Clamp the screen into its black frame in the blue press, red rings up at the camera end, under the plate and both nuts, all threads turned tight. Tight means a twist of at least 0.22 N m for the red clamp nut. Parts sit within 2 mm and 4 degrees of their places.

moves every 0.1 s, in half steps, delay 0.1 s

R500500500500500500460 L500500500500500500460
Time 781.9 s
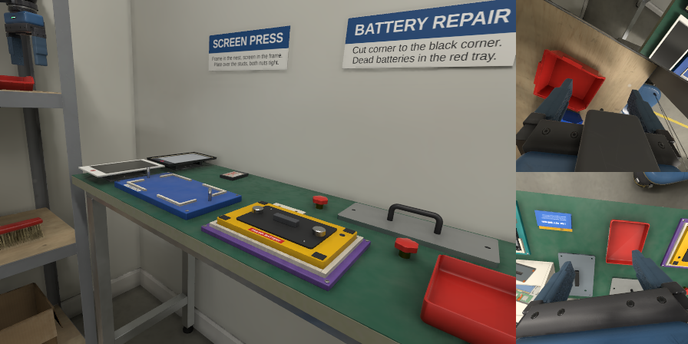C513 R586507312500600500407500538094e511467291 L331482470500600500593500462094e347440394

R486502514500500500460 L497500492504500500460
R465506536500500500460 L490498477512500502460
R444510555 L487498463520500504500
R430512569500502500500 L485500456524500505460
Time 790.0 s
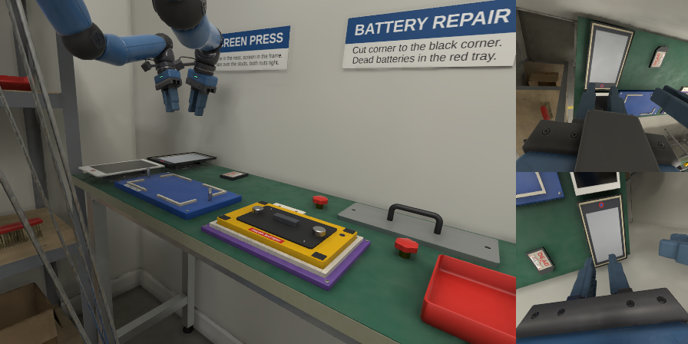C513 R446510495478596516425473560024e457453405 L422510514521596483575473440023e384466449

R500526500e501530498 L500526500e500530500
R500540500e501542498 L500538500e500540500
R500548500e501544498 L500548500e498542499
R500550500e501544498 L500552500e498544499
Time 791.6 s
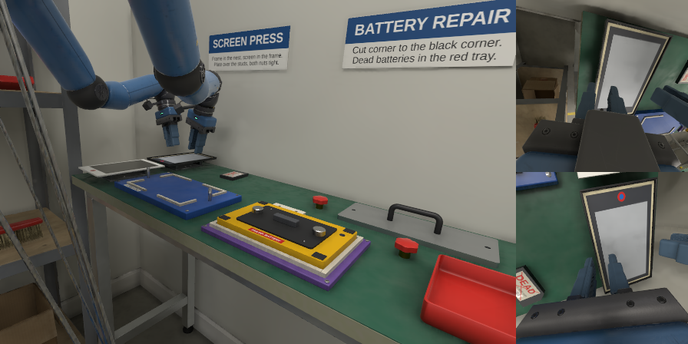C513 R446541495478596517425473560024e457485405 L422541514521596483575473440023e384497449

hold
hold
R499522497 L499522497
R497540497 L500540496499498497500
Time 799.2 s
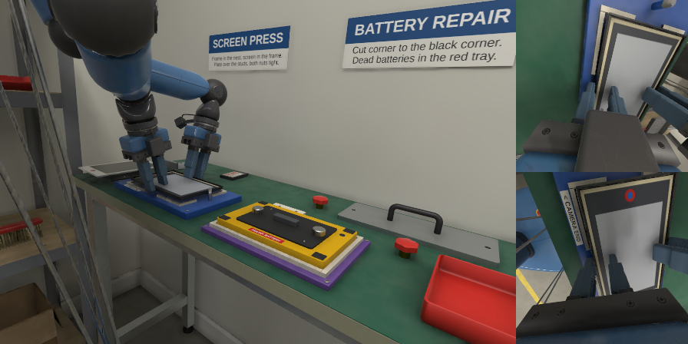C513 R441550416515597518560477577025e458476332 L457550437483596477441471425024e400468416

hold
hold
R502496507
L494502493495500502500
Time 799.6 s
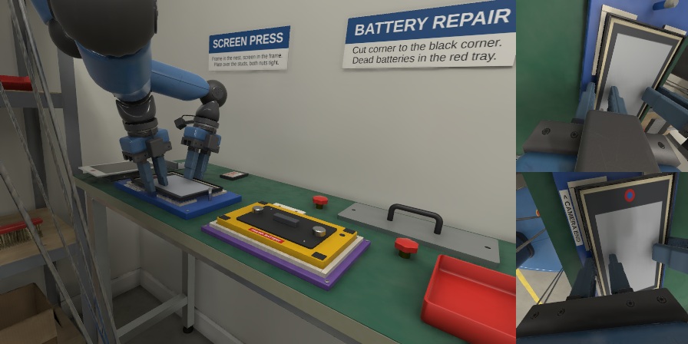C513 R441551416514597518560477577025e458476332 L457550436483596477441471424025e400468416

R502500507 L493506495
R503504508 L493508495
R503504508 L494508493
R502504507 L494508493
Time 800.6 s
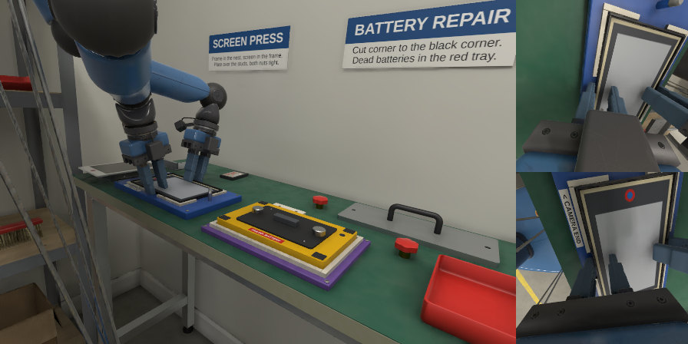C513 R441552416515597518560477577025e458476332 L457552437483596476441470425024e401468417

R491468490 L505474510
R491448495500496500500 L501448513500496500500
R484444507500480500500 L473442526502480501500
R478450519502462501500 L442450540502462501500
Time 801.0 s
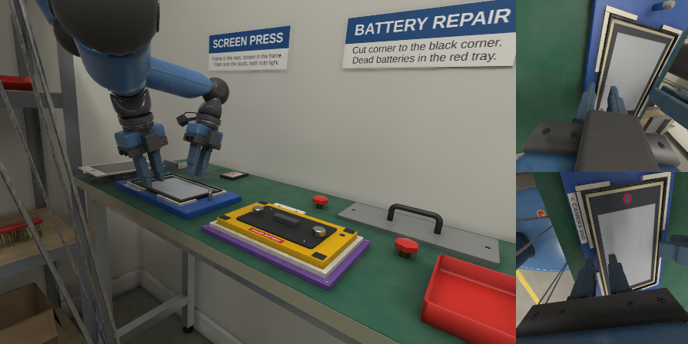C513 R439546415515597519559476577024e459475330 L458547439482595475442469424023e400468417

R471470530502450501500 L418470550499450502500
R468488537502444501500 L410488555499442502500
R468498543503442499500 L406496554502440501500
R468498543503442499500 L408498550501442503500
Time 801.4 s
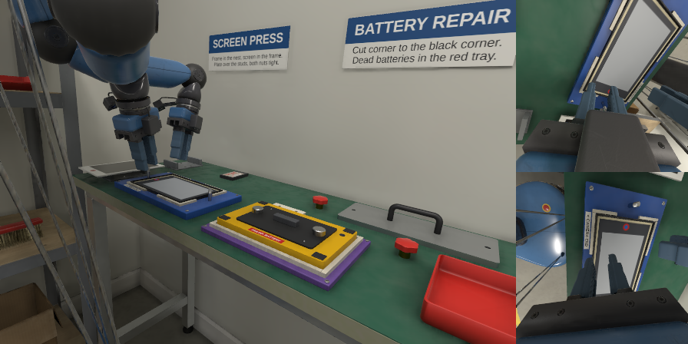C513 R433539420506597524529475592024e458476332 L442539449492595471472470409023e386472415

R469496546502442501500 L410498544501442503500
R470496549502442501500 L411498542502442501500
R469498552502442501500 L409498540502442501500
R466498555502442501500 L411498536501442503500
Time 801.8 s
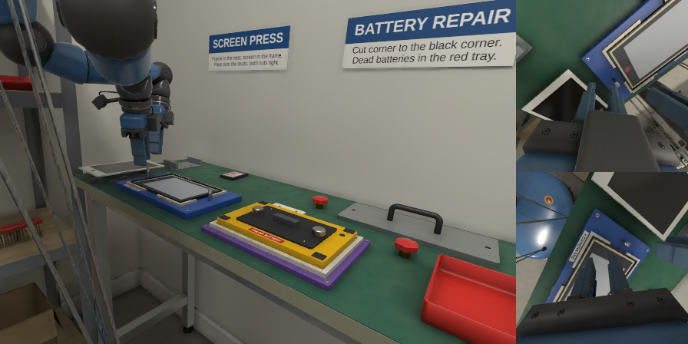C513 R426539431495596526487473595024e455476340 L423539459505596471514470406023e375475411

R464496559502442501500 L412498532501442503500
R463496563503442499500 L415498531501442503500
R463498563503444499500 L420500529502444501500
R465504557500448500500 L426504525502448501500
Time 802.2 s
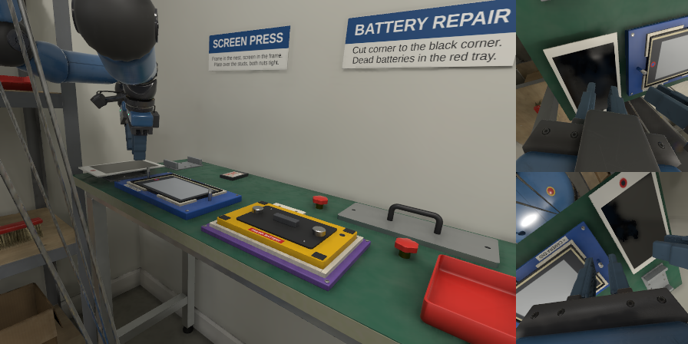C513 R418538444484596523447472580024e451474354 L403538466516596476553471420023e369476405

R473514543500460500500 L446516518501460503500
R483520528503474499500 L466522510501474503500
R491514512502488501500 L483516504
R497504503
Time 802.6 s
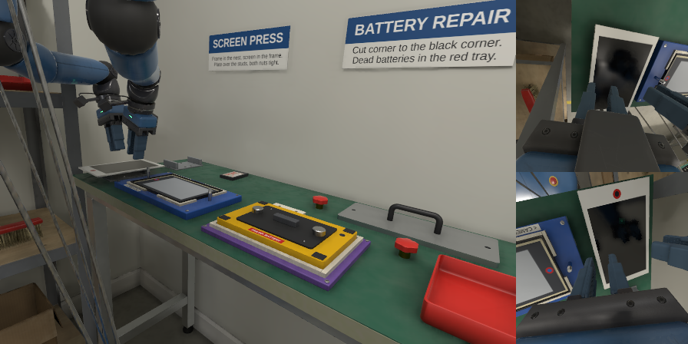C513 R412541454479596518425472560024e447470368 L391541470522596482575472440023e368476402

R501500498500500500500 L500500500500500500500
hold
R500500500
hold
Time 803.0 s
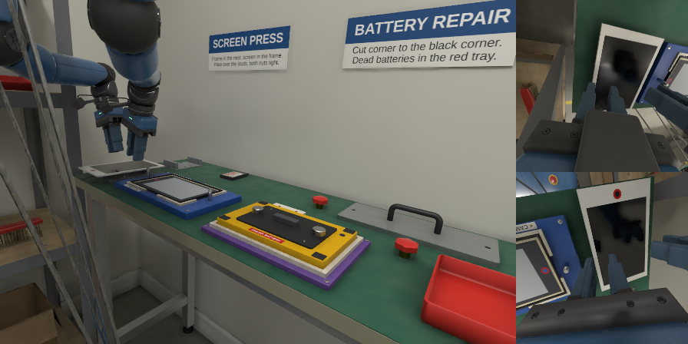C513 R412542454478596517424472559024e447470368 L391542470522596482576472441023e368476402

R502512501 L502510501
R504532501 L503530503
R503542503498500499500 L502542505502500501500
R503538503 L500540504
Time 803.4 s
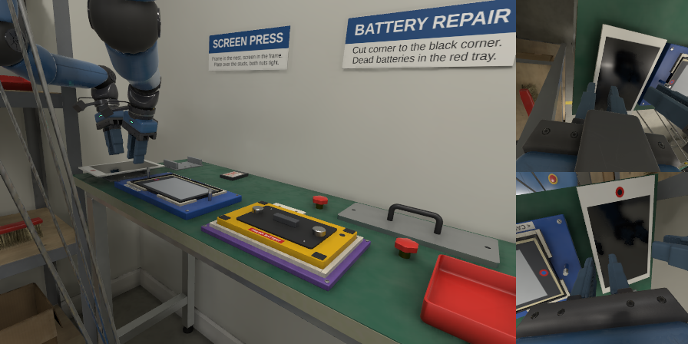C513 R412545454478596517424472559024e447470369 L391545471522596482576472441023e368476403

R499524504 L502526501
R494510504 L506510496
R492500505 L507502492
R492500505 L508500490
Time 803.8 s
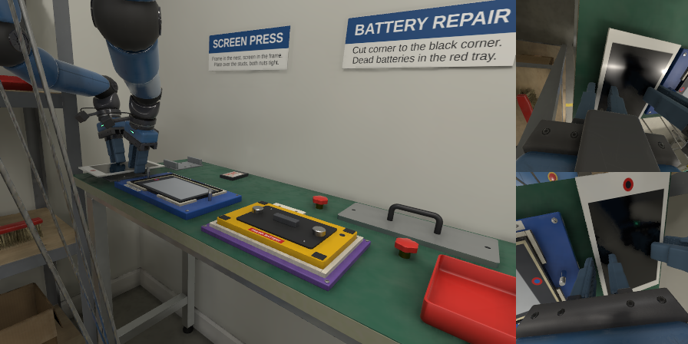C513 R412551455478596516424473559024e446468373 L392551471522596483576472441023e368476404

R494494504 L507494492
R494482504 L507484494498502499500
R499468502 L512472492
R507456494 L519462484
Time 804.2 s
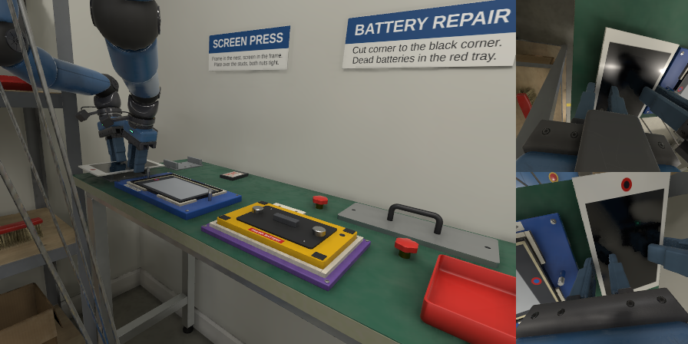C513 R411550455479597516424474560025e445468373 L392549471521596484576474440025e368476403

R512454492 L523458479
R510460491 L523464479
R506472496 L517476483
hold
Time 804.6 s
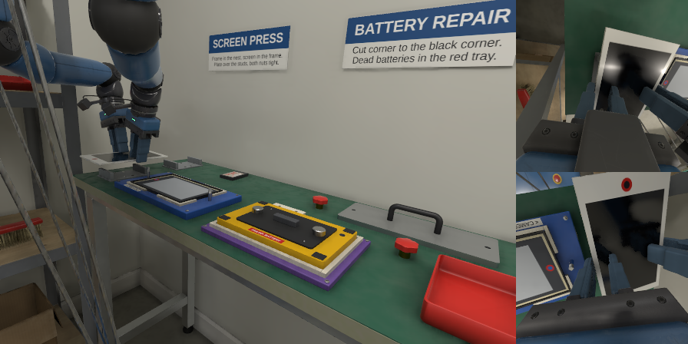C513 R415542453479597516424474560025e448470368 L396541468520597484576474440025e367476400

hold
hold
hold
hold
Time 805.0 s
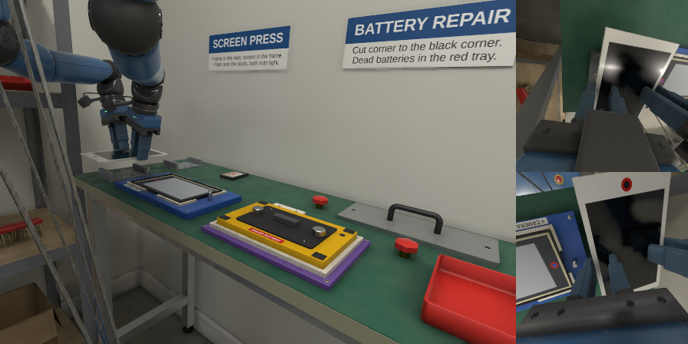C513 R415541452479597515424474560025e448471367 L396540468521597484576474440025e367476399

hold
R499494497504508501500 L514498491499508497500
R507494488504518501500 L527500487496516499500
R512494479503526503500 L540500481496526499500
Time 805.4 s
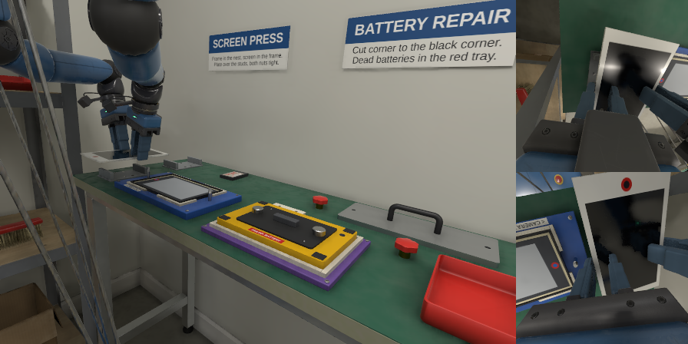C513 R416541452480597516426475562025e448471366 L397540467520597484574474438025e367476399

R517494472501532503500 L547500478497532497500
R521494469501534503500 L553500475497536497500
R521494469503536503500 L553500473496536499500
R520496471503536503500 L554500472496536499500
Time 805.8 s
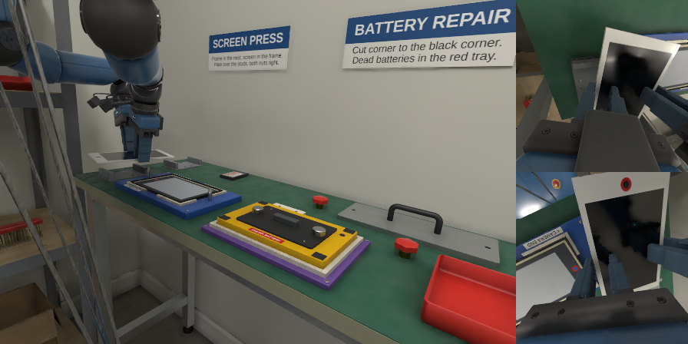C513 R421540445484597520441475577025e451474357 L406540464516596479559474424025e368476402

R520496471502536501500 L554500472494538498500
R519494473502536501500 L554500472495538496500
R519494473502536501500 L553500469497536497500
R520494476502536501500 L554500467496536499500
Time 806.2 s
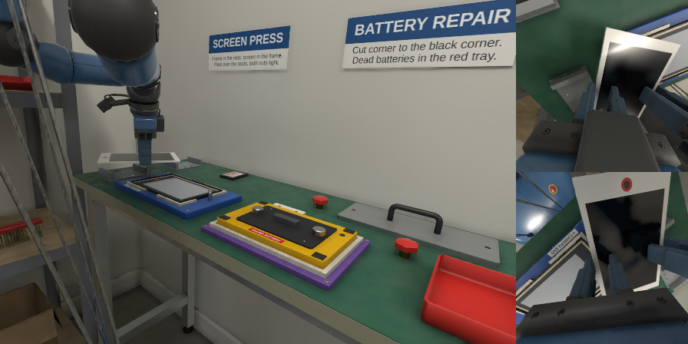C513 R426540437491597523464475590025e453475347 L417540460509596474536473411025e371475406

R520494476504538501500 L554500467496536499500
R520496476504538501500 L552500465494538498500
R519496478504536501500 L551500464494538498500
R519496479502536501500 L551500464496536499500
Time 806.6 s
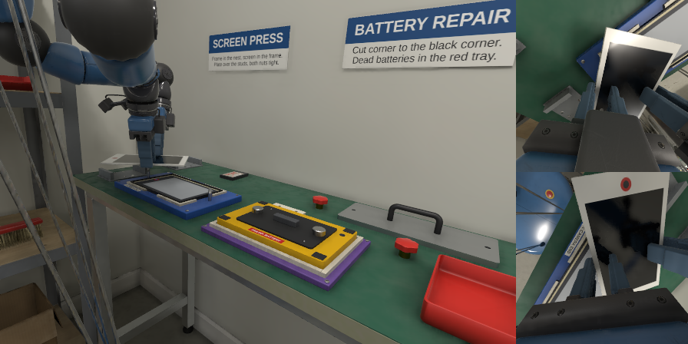C513 R431540430498597524490476597025e455476340 L428540454502596472510472404025e376475410

R521496480502536501500 L551502462496536499500
R521494480504538501500 L549502461496536499500
R520494482504538501500 L548500459496538500500
R522496483503536499500 L548500459496538500500
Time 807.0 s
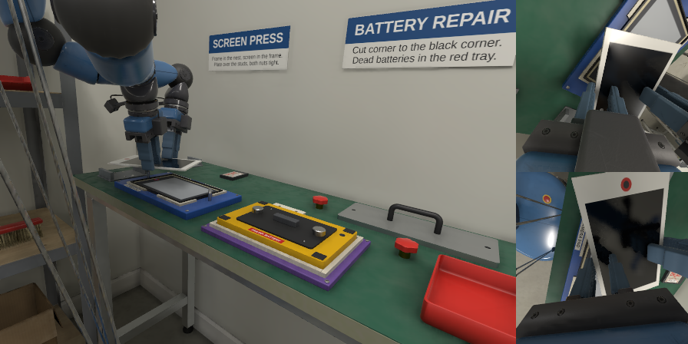C513 R435540424504597524517476596025e457476334 L439540448494596472484472405025e382474413

R522496483503536499500 L546500458496536500500
R523496485503536499500 L545500457496536500500
R523498485503536499500 L544502459496536500500
R522510487503534499500 L539516460496534500500
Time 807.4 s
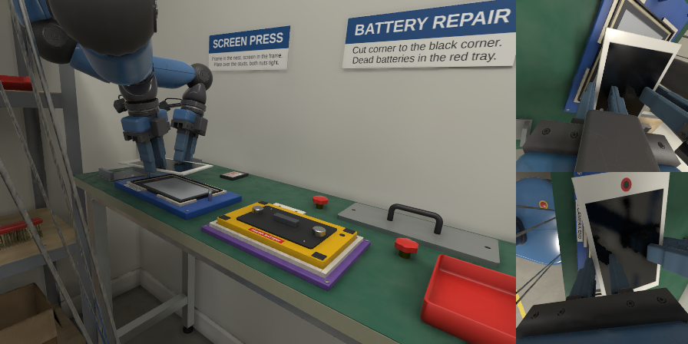C513 R440540419511597521542476588025e458475331 L450540441487596475458471414025e391472414

R521526491503530499500 L532530463496528500500
R514534497503520499500 L518536475496518500500
R508534501 L505538487497508501500
R505520504 L497526492
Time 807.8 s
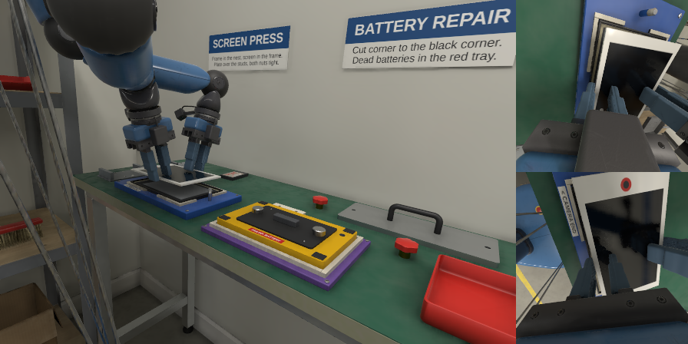C513 R443545415515597518559477577025e459475330 L458545435482596477442471424025e399469415

R502506505
hold
hold
R503504503504502500500 L495506492499500502500
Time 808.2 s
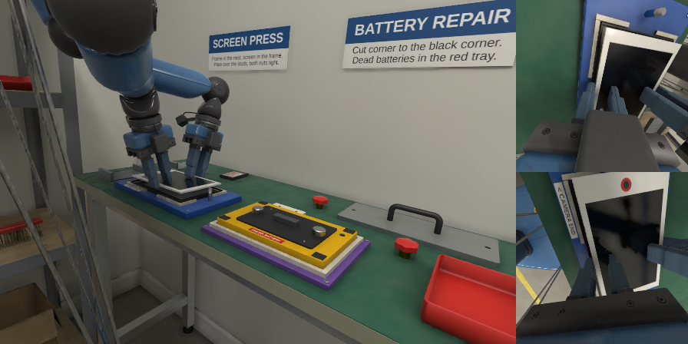C513 R443548415515597518560476577025e459475330 L458548435482596477441471425025e400468415

R503510503507502498500 L495512492
R503510503 L495512492499500502500
R502506505504500500500 L494508493
hold
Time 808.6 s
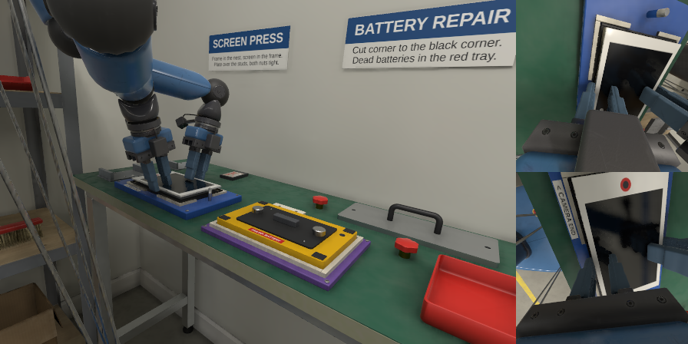C513 R443550415516597520560475576025e459475329 L459550434482596478441472424025e400468415

L494502493499500504500
L494502493
hold
hold
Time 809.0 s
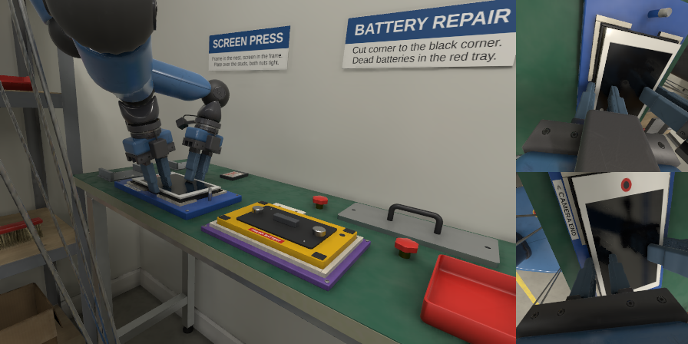C513 R443551415515597520560475576025e459475329 L459551434482596479441472424025e401468415

hold
L493502495
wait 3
R502500505 L495502496
R501500503 L496504499
R499500502 L497504501
R498500499 L499504502
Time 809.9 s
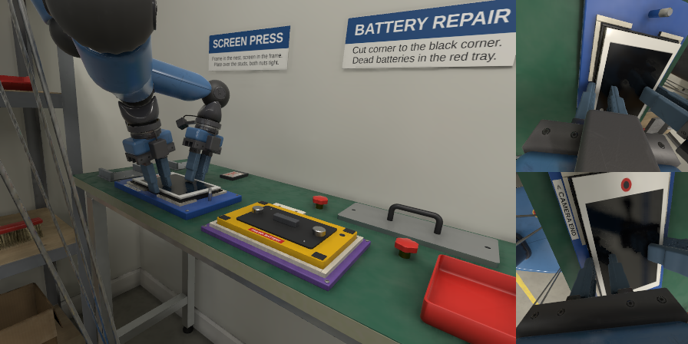C513 R443551415515597520560475576024e459475329 L459551434481596479441472425024e401468415

R495498496 L500504504
R494494493 L503500508
R494478493 L505482508
R496460494 L505460508
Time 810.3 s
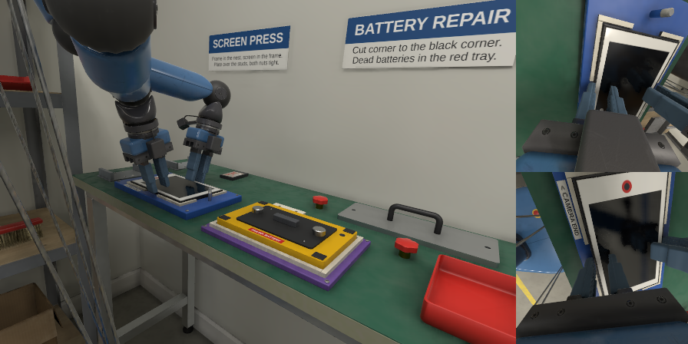C513 R442550414515596521560474576024e459475328 L459551435481596478441471425023e402467416

R498456495 L502454505
R497462497 L500462500
R498478499 L499478497
R500492500 L500492500
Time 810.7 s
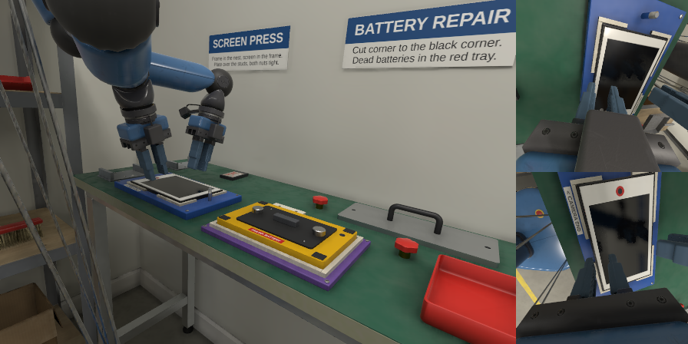C513 R442542413515596521560474575024e460475326 L460542436481596478441471425023e401468416

hold
hold
B500499500
B501493497
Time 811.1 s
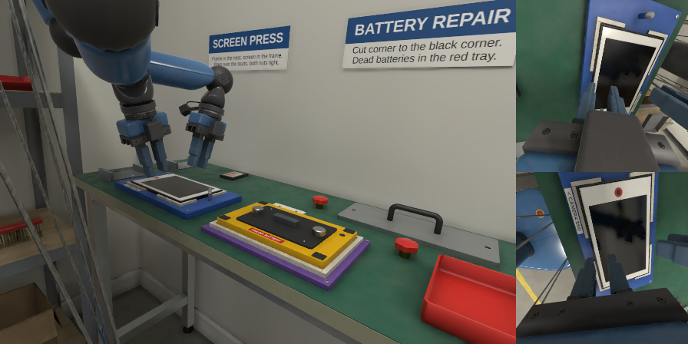C513 R442541413515597521560474575024e460475326 L460541436481596478441471425023e401468415

B503483492
R503500499 B506470486
B508459482
B510450478
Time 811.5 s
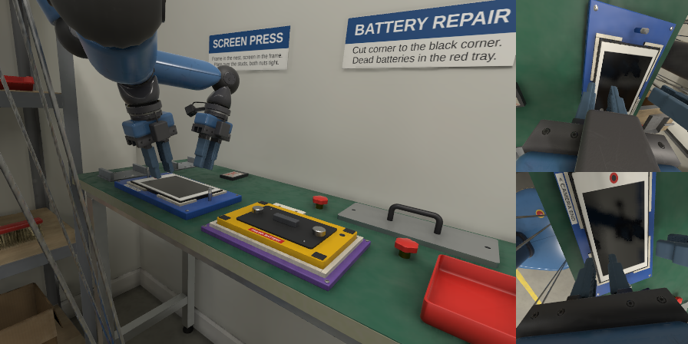C513 R448541410517596521562474574024e466475322 L467541432481596478439471426023e408468413

B511444475
B511441473
B511441473
B510445475
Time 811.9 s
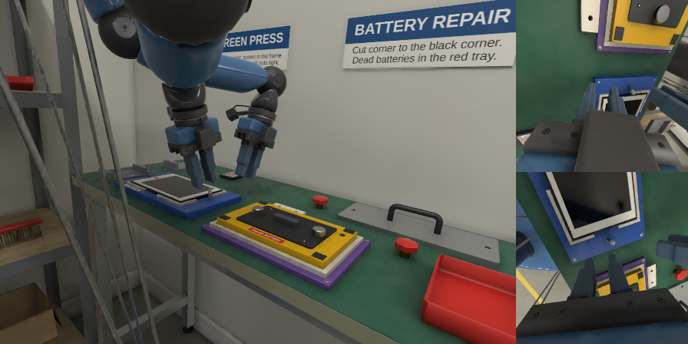C513 R476541395517597520567474569024e486475307 L496542416478596480434471431023e435468402

B509451478
B507459481
B506469485
B504481491
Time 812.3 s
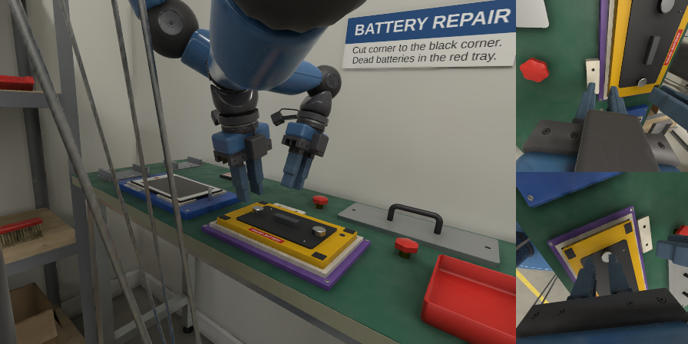C513 R499541380518597519572474564024e503475292 L521542400477596482429471435023e459468389

B502492496
hold
hold
hold
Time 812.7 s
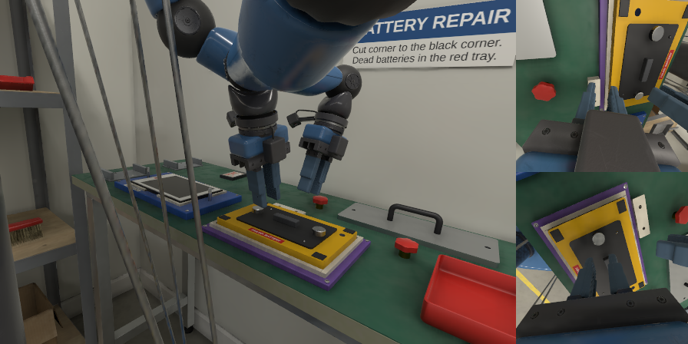C513 R505541376519597518573474563024e506475288 L527542395477596482428471437023e464468386

hold
hold
R536500484499498502525 L514500514504492495525 B500500500
R568500473 L525498535511482489500
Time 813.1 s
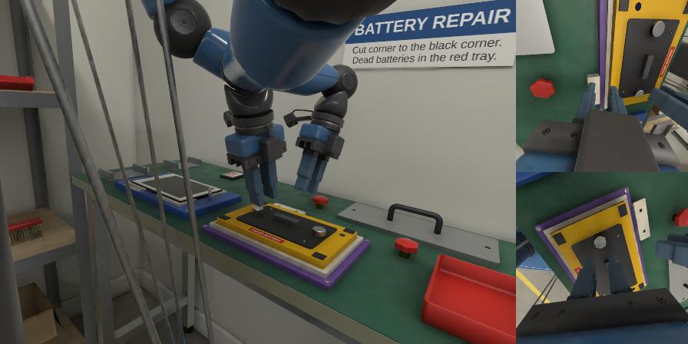C513 R504541377519596518573474563024e506475288 L526541396477596482428471437023e464468387

R593498470497498503500 L533496554515472484500
R612498473494496504500 L542496563518466481500
R625498482493494506500 L545502567522466483500
R630498497493492506500 L541510561521468485500
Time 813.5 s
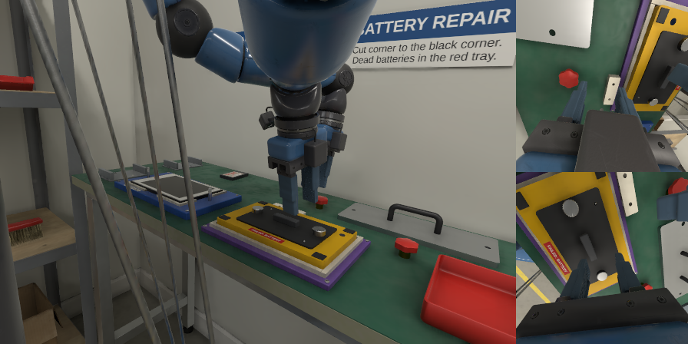C513 R523541371516598516572478566049e501474283 L533541406490599489440485422048e464468389

R630498514491492507500 L529520541515478489500
R625498531489492506500 L517526524508488495500
R621498547489490506500 L506520511
R617496558488490508500
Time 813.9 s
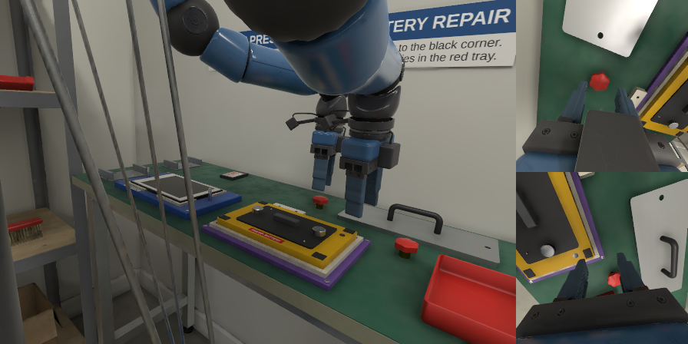C513 R550541373509599511569486571049e503476299 L539545416499600499454499411048e467466391

R613494561488490508500 L498500499501500498500
R604494558491492507500 L499498497
R581496545492494505500
R557496531494494504500
